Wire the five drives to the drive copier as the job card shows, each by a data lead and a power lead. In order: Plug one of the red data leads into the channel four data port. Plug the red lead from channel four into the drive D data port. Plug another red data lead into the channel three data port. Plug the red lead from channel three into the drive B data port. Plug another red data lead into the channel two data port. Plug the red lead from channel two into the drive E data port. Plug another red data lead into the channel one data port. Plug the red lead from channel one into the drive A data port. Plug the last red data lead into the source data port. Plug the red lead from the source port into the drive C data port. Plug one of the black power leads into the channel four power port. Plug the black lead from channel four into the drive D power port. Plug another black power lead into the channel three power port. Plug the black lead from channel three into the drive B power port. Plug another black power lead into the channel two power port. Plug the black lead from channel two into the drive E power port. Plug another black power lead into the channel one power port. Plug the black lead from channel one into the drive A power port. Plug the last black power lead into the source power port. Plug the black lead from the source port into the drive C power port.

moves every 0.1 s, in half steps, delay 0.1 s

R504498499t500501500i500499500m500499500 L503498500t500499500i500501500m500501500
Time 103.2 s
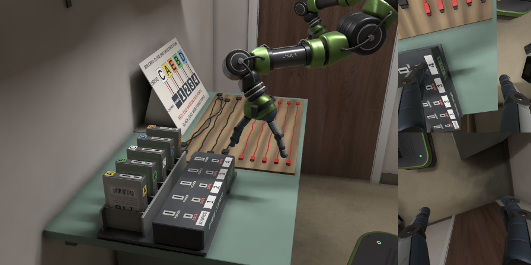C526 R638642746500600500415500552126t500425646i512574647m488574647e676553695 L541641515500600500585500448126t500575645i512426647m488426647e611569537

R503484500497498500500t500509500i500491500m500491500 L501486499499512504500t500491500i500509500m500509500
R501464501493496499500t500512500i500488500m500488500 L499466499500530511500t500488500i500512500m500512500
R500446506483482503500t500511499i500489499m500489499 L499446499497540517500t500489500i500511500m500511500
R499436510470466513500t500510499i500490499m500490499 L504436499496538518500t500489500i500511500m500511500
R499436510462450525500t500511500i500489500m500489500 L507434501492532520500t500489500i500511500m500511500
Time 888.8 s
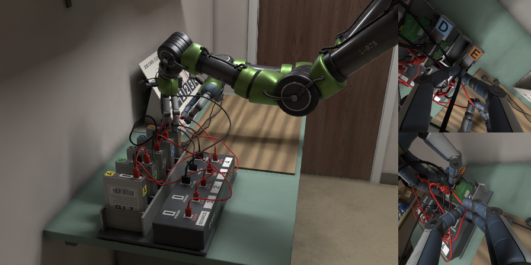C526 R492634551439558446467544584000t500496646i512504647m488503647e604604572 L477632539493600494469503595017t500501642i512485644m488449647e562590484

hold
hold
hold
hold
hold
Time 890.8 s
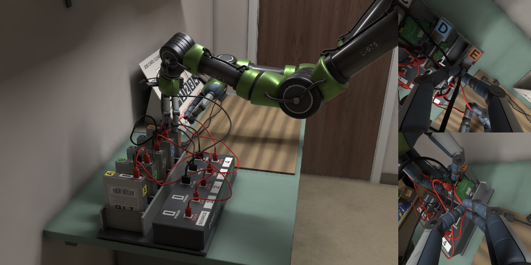C526 R495634551439558446467544584000t500496646i512504647m488503647e606606571 L477632539489599495470502595017t500501642i512485644m488449647e563591484

L501502499
hold
hold
hold
L503500497
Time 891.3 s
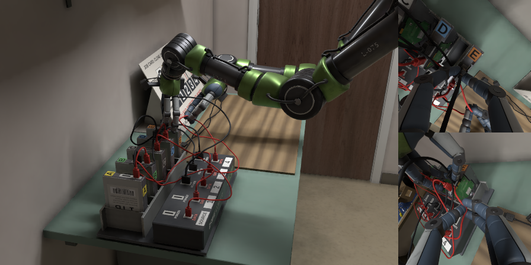C526 R495634551439557446467544584000t500496646i512504647m488503647e606606571 L476632539487599494470502596017t500501642i512485644m488449647e564592484

hold
hold
L500500497
hold
L499500499
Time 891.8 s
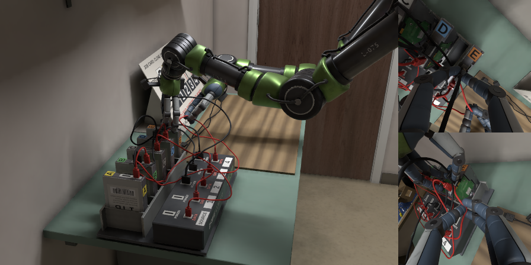C526 R495634551439557446467544584000t500496646i512504647m488503647e606606571 L477632539487599494470502596017t500501642i512485644m488449647e564592484

L499500499
L499502499501500501500
L500502497501500504500
L503504497503500508500
L506504497504500513500
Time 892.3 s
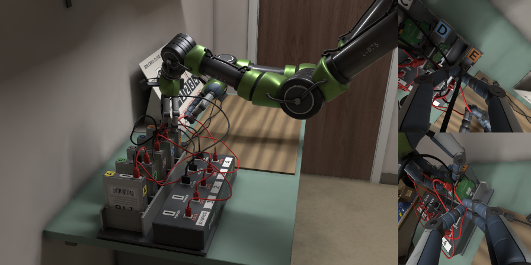C526 R495634551439557446467544584000t500496646i512504647m488503647e606606571 L476632539486599494470501595017t500500642i512485644m488449647e564592484

L506504497504500515500
L506502497503500514500
L506502497
hold
hold
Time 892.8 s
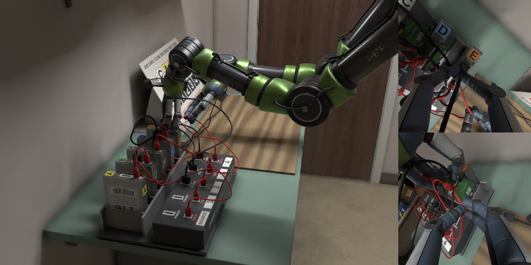C526 R495634551439557446467544584000t500496646i512504647m488503647e606606571 L476632539478598496470497595016t500500641i512485644m488449647e568596482

L503502497501500501500
hold
hold
hold
hold
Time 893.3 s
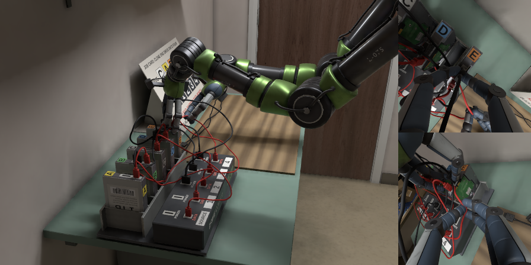C526 R495634551439557446467544584000t500496646i512504647m488503647e606606571 L477632539477597497470496595016t500500641i512485644m488449647e569596482

hold
hold
hold
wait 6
L503504497501502504500
L504508499502502507500
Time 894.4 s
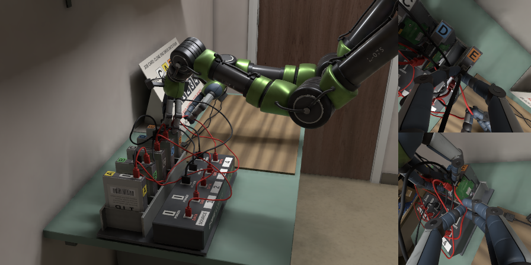C526 R495634551439557446467544584000t500496646i512504647m488503647e606606571 L477632539477597497470496595016t500500641i512485644m488449647e569596482

L506510497502500510500
L506514497502500510500
L506516497502500507500
L503518497501500504500
L503522497
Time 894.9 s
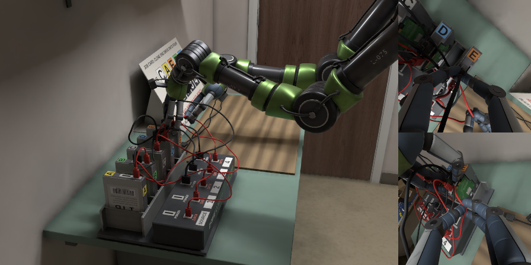C526 R495634551439557446467544584000t500496646i512504647m488503647e606606571 L477633539471596498471493595016t500500641i512485644m488449647e571599481

L503524497
hold
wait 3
Lt500497499i500511496
R499500499
hold
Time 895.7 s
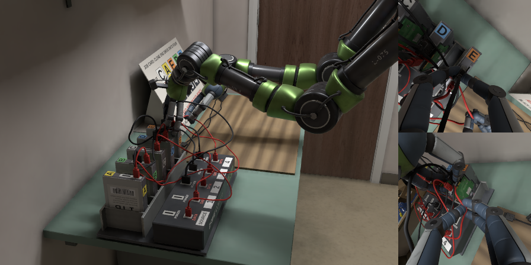C526 R495634551439557446467544584000t500496646i512504647m488503647e606606572 L477633539470595499471492595016t500499640i512484644m488449647e572599480

hold
hold
L504516496500498497500
L504512496500496497500
L503508497500492497500
L503508497501486499500
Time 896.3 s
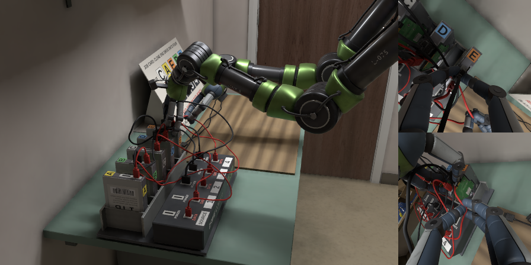C526 R495634551439557446467544584000t500496646i512504647m488503647e606606572 L477633539470595498469492595016t500500640i512484644m488449647e572599481

L503506497501482499500
L501506499500480500500
L501506499500484500500
hold
hold
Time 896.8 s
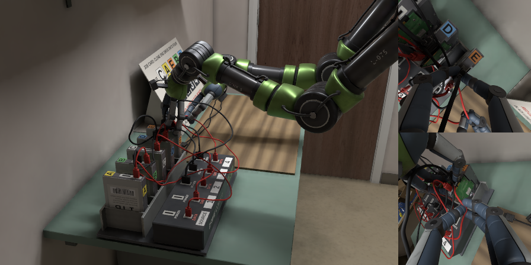C526 R495634551439557446467544584000t500496646i512504647m488503647e606606572 L476633539471595495459492591016t500500641i512484644m488449647e572599481

hold
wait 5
L504510496
L504514496
L504518496499502499500
L506520497
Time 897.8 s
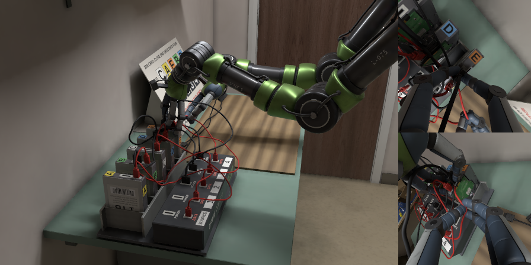C526 R495634551439557446467544584000t500496646i512504647m488503647e606606572 L476633539470595495458492591016t500500641i512484644m488449647e573599481

R501498499 L506522497
L504524496500500497500
hold
L506524494
Lt500498499
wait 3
L506524497
Lt500498500
L506524497499500496500
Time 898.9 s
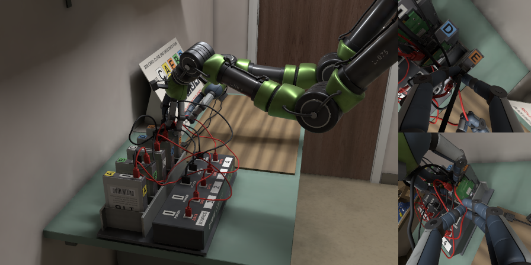C526 R495634551439557446467544584000t500496646i512504647m488503647e606606572 L476634539470595495459491591016t500500640i512485644m488449647e573599481

L507524496497500492500
L507526496498500487500
L507526496497500483500
L507528496498500484500t500499500
hold
hold
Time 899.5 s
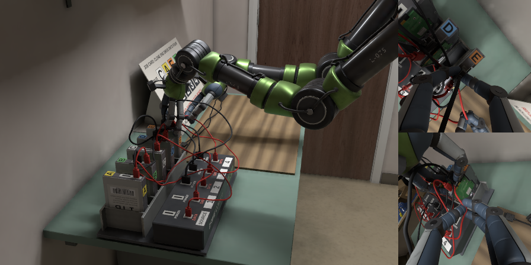C526 R495634551439557446467544584000t500496646i512504647m488503647e606606572 L476634539475597494458495591017t500501639i512485643m488449647e570597483

L510526496i500509497
hold
hold
Lt500499500
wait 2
L508520497i500508498
L507516498500500500500
L506512497t500499500
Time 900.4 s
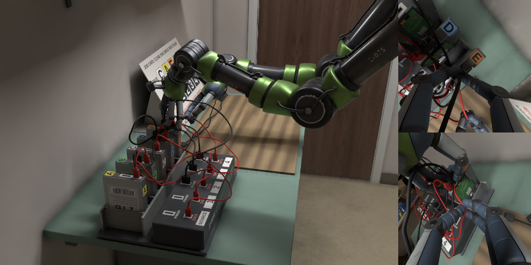C526 R495634551439557446467544584000t500496646i512504647m488503647e606606572 L476634539477597494458495591017t500502639i512486643m488449647e570597483

L504506499
L504504499500502500500
L504502499
hold
L504502499500500500500
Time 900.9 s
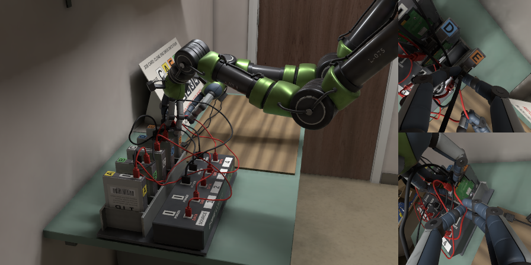C526 R495634551439558446467544584000t500496646i512504647m488503647e606606571 L476633539476597494459495591018t500502640i512486643m488449647e570597482

hold
hold
hold
Rt500507496i500494497m500495497
Rt500482503i500518503m500519503
R500500500499500501500t500460503i500542502m500539503 Li500508497
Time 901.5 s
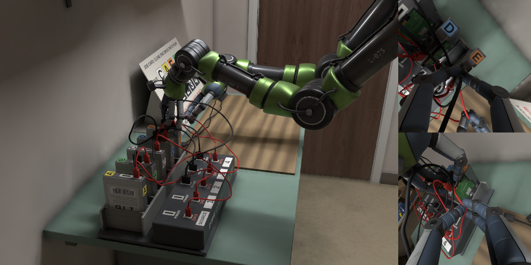C526 R495634551439558446467544584000t500496646i512505647m488504647e606606571 L476633539476597494459495591018t500503640i512486643m488449647e570597482

R496500501t500449500i500547500m500550500
R494500503499498501500t500461497i500538497m500539497
R493500504499498501500m500522496
R492500503t500492498
R490498504496500501500i500503499
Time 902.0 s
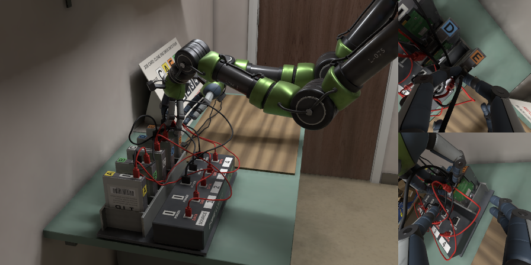C526 R494634551439556445466544583097t500442646i512556648m488556647e605605572 L476633539476597494459495591018t500503640i512486643m488449647e570597482

R489496503i500501499
R489498503496500501500
R489498500497498503500
R489498500497498503500
R486496500497498503500
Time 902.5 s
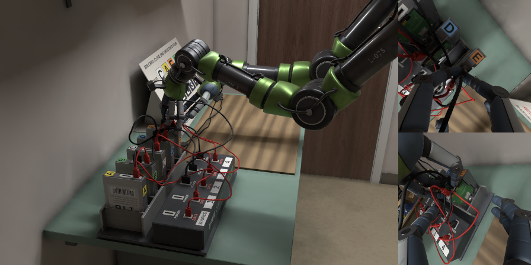C526 R491634552438554443465546581100t500441646i512558647m488558647e602603573 L476633539476597494459495591018t500503640i512486643m488449647e570597482

R486496500496498501500
R486496500496498501500
R486496500494498503500
R486496497
R486496497494500503500
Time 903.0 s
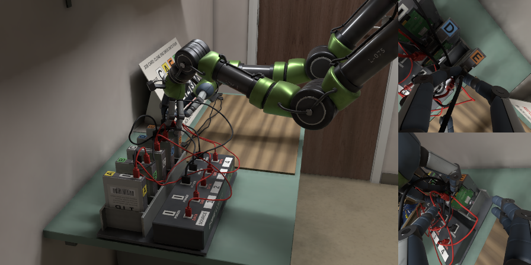C526 R488633552438551440463548580100t500441646i512558647m488558647e598601574 L476633539476597494459495591018t500503640i512486643m488449647e570597482

R484496499
R484496499494498503500
R484496499
R484494499496498504500
R486496497497498503500
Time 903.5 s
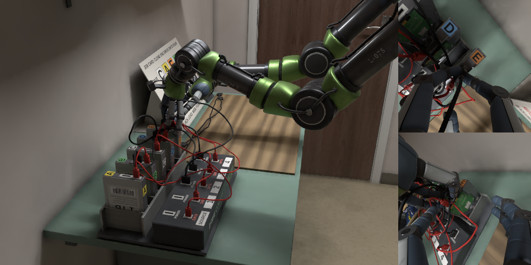C526 R484633552438548438462550578100t500441646i512558647m488558647e594597576 L476633539476597494459495591018t500503640i512486643m488449647e570597482

R486496497496498504500
R487498499496498501500
R487498499496500501500
R486496500496500501500
R487496499
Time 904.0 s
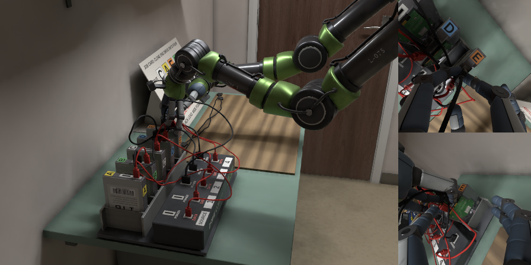C526 R481632552438545436460552576100t500441646i512558647m488558647e589593577 L476633539476597494459495591018t500503640i512486643m488449647e570597482

R489496500497498503500
R489500500
R490500502497498503500
R490500502
R493500502
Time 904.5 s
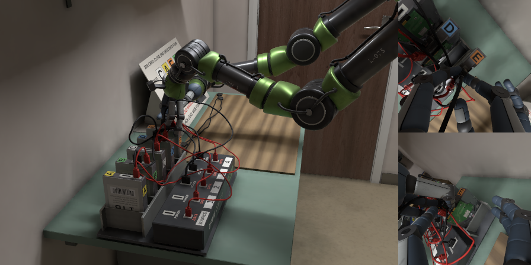C526 R478632552438543435458553574100t500441646i512558647m488558647e584587578 L476633539476597494459495591018t500503640i512486643m488449647e570597482

R494500503497500500500
R496500504
R496500504
hold
hold
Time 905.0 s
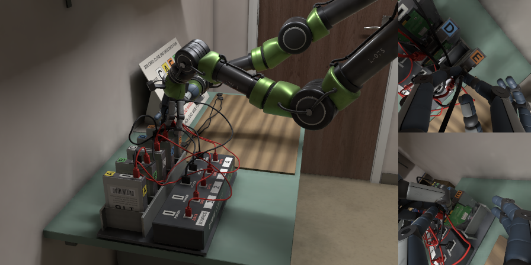C526 R476633553438542434458554573100t500441646i512558647m488558647e577579581 L476633539476597494459495591018t500503640i512486643m488449647e571597482

hold
R507496498
hold
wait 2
R504498496501506501500
R508498491500512500500
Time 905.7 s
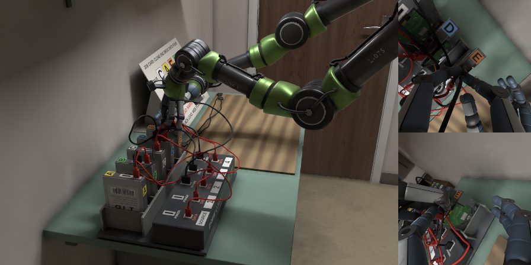C526 R476633553438542434458554573100t500441646i512558647m488558647e575576581 L476633539476597494459495591018t500503640i512486643m488449647e571598482

R511498486499518501500
R511496483496520501500
R507498482494518503500
R503500480494516503500
R501502482
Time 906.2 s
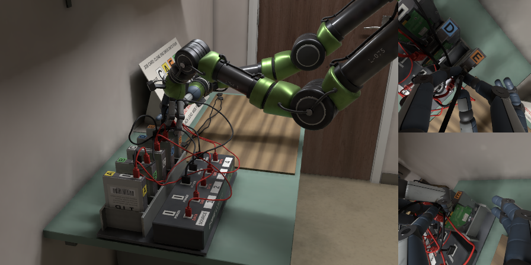C526 R476633551431541440466554577100t500441646i512558647m488558647e588592576 L477633539476597494459495591018t500503640i512487643m488449647e571597482

R500504486
R501504490
R500504494
R501504496
R501504499
